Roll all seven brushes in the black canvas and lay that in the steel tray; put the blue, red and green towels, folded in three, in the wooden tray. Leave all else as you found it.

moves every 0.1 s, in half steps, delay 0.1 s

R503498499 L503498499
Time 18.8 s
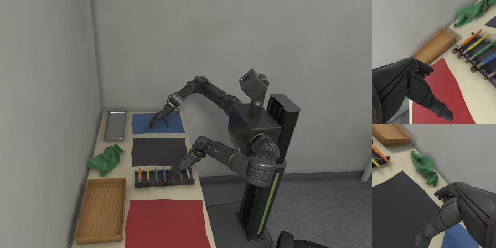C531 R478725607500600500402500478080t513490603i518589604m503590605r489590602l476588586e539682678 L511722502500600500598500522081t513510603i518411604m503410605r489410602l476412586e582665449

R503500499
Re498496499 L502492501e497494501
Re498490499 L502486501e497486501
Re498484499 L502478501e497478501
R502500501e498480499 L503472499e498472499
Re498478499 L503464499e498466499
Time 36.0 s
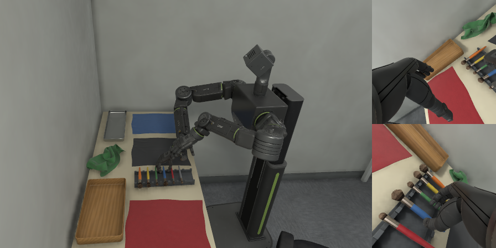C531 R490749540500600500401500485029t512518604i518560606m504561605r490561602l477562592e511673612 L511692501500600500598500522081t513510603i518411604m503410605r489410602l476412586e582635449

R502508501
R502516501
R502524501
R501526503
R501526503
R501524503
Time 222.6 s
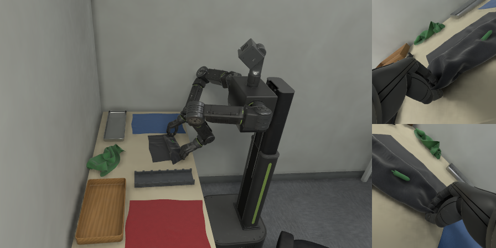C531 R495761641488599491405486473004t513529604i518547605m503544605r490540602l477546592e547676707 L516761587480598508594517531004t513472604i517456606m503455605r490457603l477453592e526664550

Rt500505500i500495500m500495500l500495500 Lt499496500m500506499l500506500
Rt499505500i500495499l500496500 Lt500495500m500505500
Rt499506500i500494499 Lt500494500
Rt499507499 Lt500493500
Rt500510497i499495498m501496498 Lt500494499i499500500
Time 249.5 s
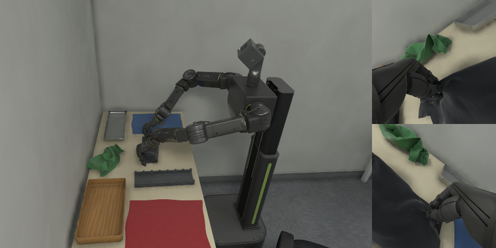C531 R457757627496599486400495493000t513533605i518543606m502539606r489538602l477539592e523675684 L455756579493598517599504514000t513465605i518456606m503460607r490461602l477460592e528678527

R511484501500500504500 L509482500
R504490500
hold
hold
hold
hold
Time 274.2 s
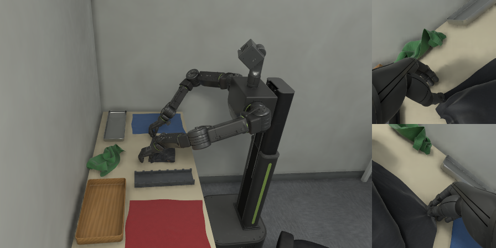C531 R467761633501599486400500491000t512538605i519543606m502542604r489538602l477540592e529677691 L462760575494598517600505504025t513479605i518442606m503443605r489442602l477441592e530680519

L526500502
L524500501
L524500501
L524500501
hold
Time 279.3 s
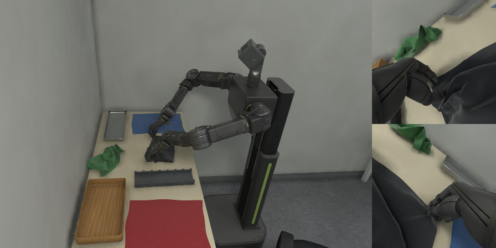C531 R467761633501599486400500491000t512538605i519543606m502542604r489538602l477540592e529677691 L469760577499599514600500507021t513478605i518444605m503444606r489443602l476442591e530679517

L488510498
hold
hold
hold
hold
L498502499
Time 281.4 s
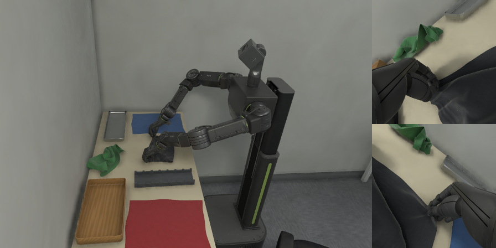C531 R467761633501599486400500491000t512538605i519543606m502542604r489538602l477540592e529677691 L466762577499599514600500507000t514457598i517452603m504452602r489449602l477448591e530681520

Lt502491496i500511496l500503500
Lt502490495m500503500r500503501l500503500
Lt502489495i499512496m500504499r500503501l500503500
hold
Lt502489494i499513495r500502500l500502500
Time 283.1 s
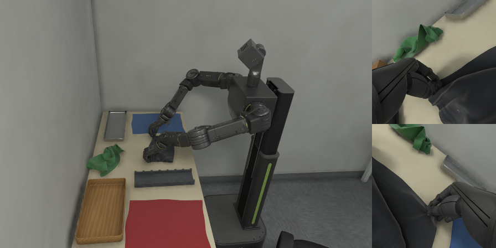C531 R467761633501599486400500491000t512539605i519543606m502542605r489538602l477540592e529676691 L466761577499599514600500507000t513454599i520457604m503457604r490459602l476458591e530680520

L501478498i496512494
Lm500506497
Li498513494
L503498499t504492496i501510496m501504498r500498500l500498500
L503498499t503501500i502505499m501502500
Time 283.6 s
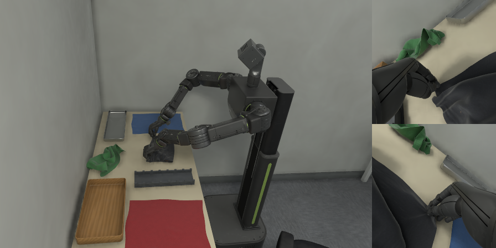C531 R467761633501599486400500491000t512539605i519543606m502542605r489538602l477540592e529676691 L466757577499599514600500507000t510454599i516456604m502457604r490460602l476458591e530678518

Lt501510503i501499501m501499501
L504494497t500512503i501498502m500498501r500498500l500498501
L510486498503500499500t499520504i501490503m500489502r499491501l499490502
L515480497504500500500t499529504i501481502m499478502r500482501l499481501
L520478497506500501500t500526502i500480501m501479500r500480500l500479500
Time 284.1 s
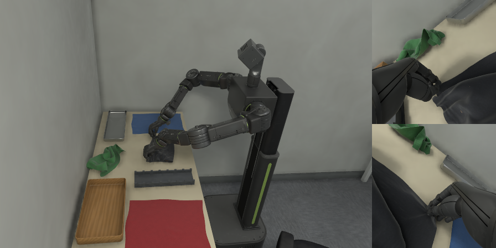C531 R467761633501599486400500491000t512539605i519543606m502542605r489538602l477540592e529676691 L466756577499599514600500507000t512465602i519452607m503454605r489455602l476453593e530678518

L522484496i499484498m501485499
L525492495504500500500r500490499l501491499
L524502497i499497498r500494500l501495499
L520512497r500496500e502504496
L513518498t501500501i499501499
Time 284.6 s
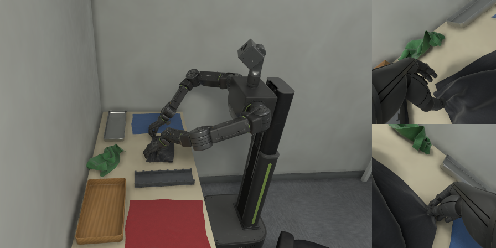C531 R467761633501599486400500491000t512539605i519543606m502542605r489538602l477540592e529676691 L471753576498598518600500507047t512490604i519431606m503432605r489433602l476430592e531677513

L507520499
L504520500
L503520499
L501518498
L501518498
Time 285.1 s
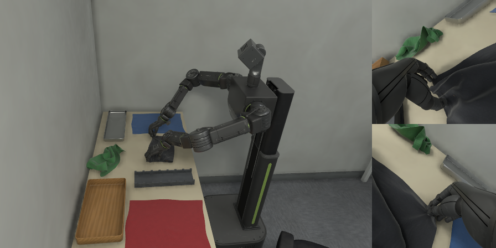C531 R467761633501599486400500491000t512539605i519543606m502542605r489538602l477540592e529676691 L472758576499598518600500507046t512490605i518432605m503431605r489431602l477429592e532679513

L503516499
hold
hold
hold
Lt500495500i500505500m500505500r500505500l500505500
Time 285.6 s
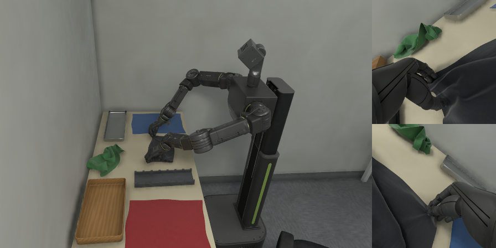C531 R467761633501599486400500491000t512539605i519543606m502542605r489538602l477540592e529676691 L472761576499598518600500507046t512490605i518432605m503431605r489431602l477429592e532681514

hold
Lt500495500i500505500m500505500r500505500l500505500
Lt500496500i500505500m500505500r500505500l500505500
Lt500496500i500505500m500505500r500506500l500505500
Lt500496500i500505500m500505500r500506500l500505500
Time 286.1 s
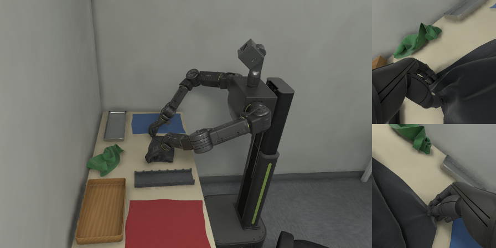C531 R467761633501599486400500491000t512539605i519543606m502542605r489538602l477540592e529676691 L472761576499598518600500507035t513485605i518438605m503437605r489437602l477435592e532681514

Lt500495500i500504500m500505500r500506500l500505500
Lt500495500i500504500m500505500r500506500l500505500
Lt500495500i500505500m500505500r500506500l500505500
Lt500495500i500505500m500505500r500506500l500506500
Lt500495500i500505500m500505500r500506500l500506500
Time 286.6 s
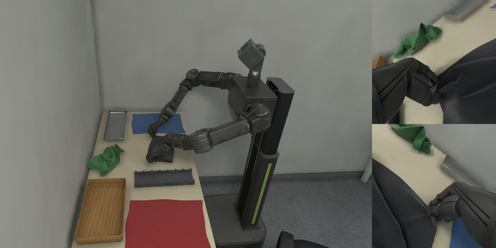C531 R467761633501599486400500491000t512539605i519543606m502542605r489538602l477540592e529676691 L472761576499598518600500507021t513478605i518445605m504445605r489447603l476443592e532681514

Lt500495500i500505500m500505500r500506500l501506500
Lt500495500i500505500m500505500r500506500l501506500
Lt500494500i500505500m500505500r500506500l500506500
Lt500494500i500505500m500505500r500506499l500506500
Lt500494500i500505500m500505500r500506499l500506500
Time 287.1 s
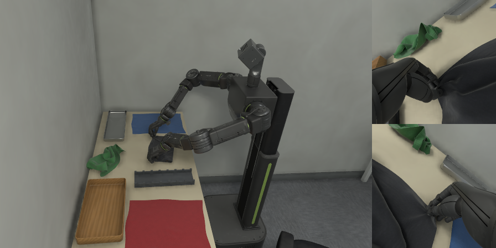C531 R467761633501599486400500491000t512539605i519543606m502542605r489538602l477540592e529676691 L472761576499598518600500507006t513471605i518453605m504453605r489456603l477453592e532681514

Lt500494499i500506499m500505500l500506500
Lt500492499i500507498m500506499
Lt500494499i500505498m500505499
Lt501487496i499506498m500503498
Lt502478492i498510496m501506497
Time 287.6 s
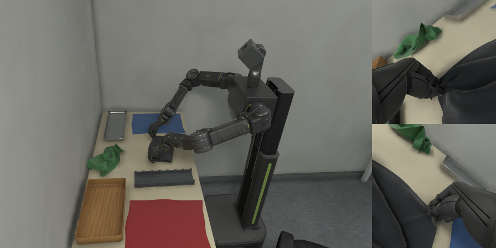C531 R467761633501599486400500491000t512539605i519543606m502542605r489538602l477540592e529676691 L472761576499598518600500507001t513470606i518457606m503457606r489462602l476460592e532681514

Lt502472488i498514494m501507496
hold
hold
L506490501
L512480499
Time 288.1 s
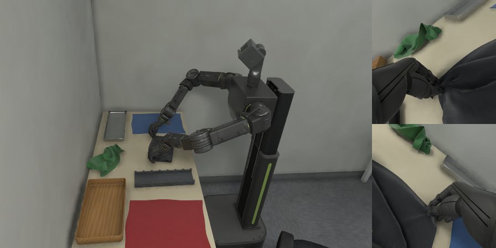C531 R467761633501599486400500491000t512539605i519543606m502542605r489538602l477540592e529676691 L472761576499598518600500507000t513469606i518456606m504457606r489462602l477461592e532681514

L518470500
L522470500
L528476503
L532482503e501486489
L538488502
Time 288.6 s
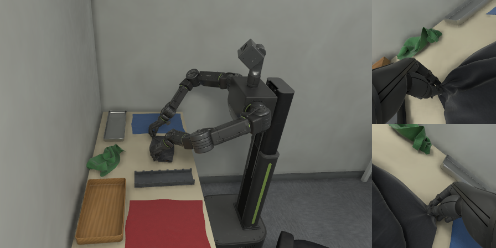C531 R467761633501599486400500491000t512539605i519544606m502541605r489538602l477540592e529676691 L476755577498598518600500507000t513469606i519456606m504457606r489462602l477461592e532678511

L539492503
L539496503
L539498503500500500500
L536500501500500504500
L533502502498500508500
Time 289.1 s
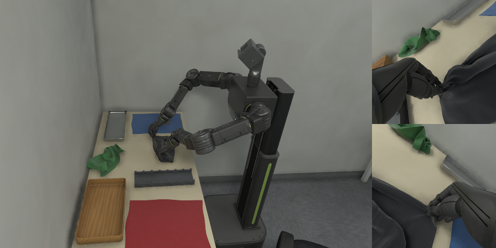C531 R467761633501599486400500491000t512539605i519544606m502541605r489538602l477540592e529676691 L485754578498598518600501507000t513469606i519456606m504457606r489462602l477461592e534678508

L530504502500500509500
L527506501499500511500e504510497
L525506500499500511500
L522504500499500511500
L522504500499500511500
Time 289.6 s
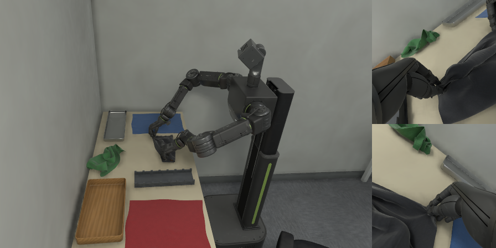C531 R467761633501599486400500491000t512539605i519544606m502542605r489538602l477540592e529676691 L490755578490598517599508507000t513468606i519456606m504457606r489462602l477461592e535680507

L521504500500500509500
L516504499499500506500
hold
L504500497
hold
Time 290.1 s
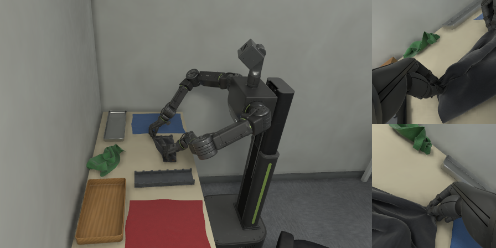C531 R467761633502599486400500491000t512539605i519543606m502542605r489538602l477540592e529676691 L493756579485598517599514507000t514468606i519456606m504457606r489462602l477461592e536683506

hold
Lt501477490i498512495m500506497r500498501l500498500
Lt500490495i499502498m499497498r499492501l498490501
Lt499506499i499490500m499487500r500485501l499483501
Lt499513499i499487499m500486499r499483500l500480500
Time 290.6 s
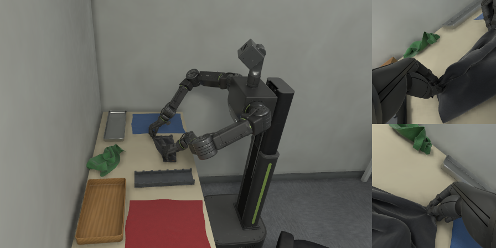C531 R467761633502599486400500491000t512539605i519544606m502542605r489538602l477540592e529676691 L493756579485598516599514507000t514466605i518453606m503454606r489457603l475455593e536683506

Lt499516500i499487499m500488500r500488500l502488499
Lt500509500i500493499m500495499r501492499
Lt500503500i500498500m500499500
Lr501498500
hold
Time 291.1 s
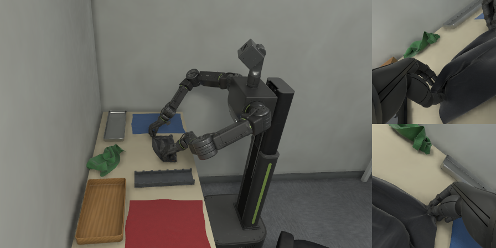C531 R467761633501599486400500491000t512539605i519544606m502541605r489538602l477540592e529676691 L493756578486598516599514507026t513480604i518441605m503441605r490441602l477440592e536683506

hold
L503486499
L503474499
L501462498
L500460500
L496466498501500494500e493468496
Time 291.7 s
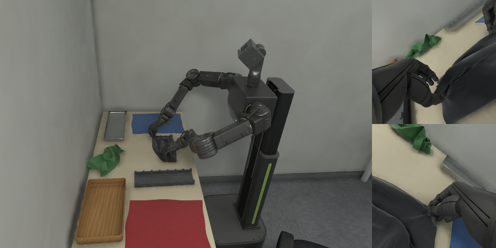C531 R467761633501599486400500491000t512539605i519544606m502541605r489538602l477540592e529676691 L493752578485598516599514507026t513480604i518441605m503442605r490441602l477440592e536681505

L492474498501500489500e493468496
L489482499501500485500
L489488499502500483500
L488490498500500482500
L488492498500500482500
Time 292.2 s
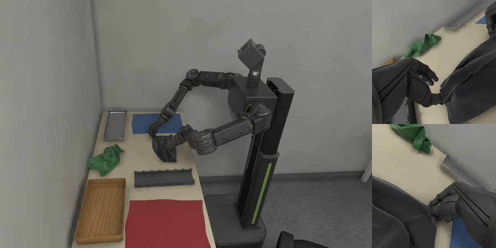C531 R467761633501599486400500491000t512539605i519544606m502541605r489538602l477540592e529676691 L491747578495598517600504507026t513480604i518441605m503442605r490441602l477440592e535675505

L487492500500500482500
L487492500502500483500
L487490500502500483500
L489492499502500483500
L489492499501500485500
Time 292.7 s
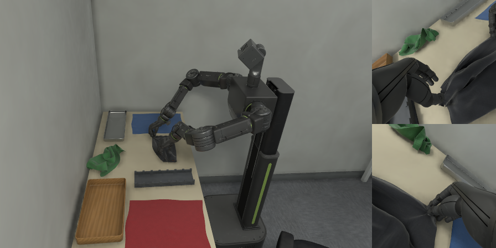C531 R467761633501599486400500491000t512539605i519544606m502541605r489538602l477540592e529676691 L488745578508598518599490507026t513480604i518441605m503442605r490441602l477440592e533672506

L492494498500500487500e494482508
L495494497
L498498499500500496500
hold
hold
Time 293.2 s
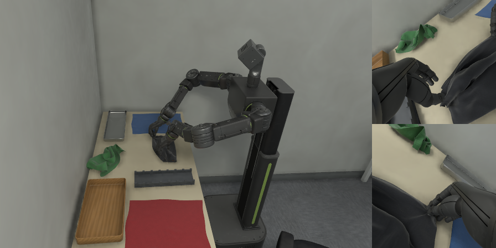C531 R467761633501599486400500491000t512539605i519544606m502541605r489538602l477540592e529677692 L487745578516597519598483507026t513480604i518441605m503442605r490441602l477440592e532669507

L503498499
hold
hold
hold
L504498497
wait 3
L495504502500498504500
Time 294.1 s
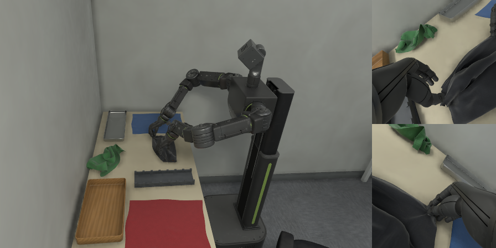C531 R467761633501599486400500491000t512539605i519544606m502541605r489538602l477540592e529677692 L487744578516597519598483507026t513480604i518441605m503442605r490441602l477440592e532669507

L486510504500494509500
L479518505498490512500
L476522508497488514500
L474524507499486515500
L471524507498486517500
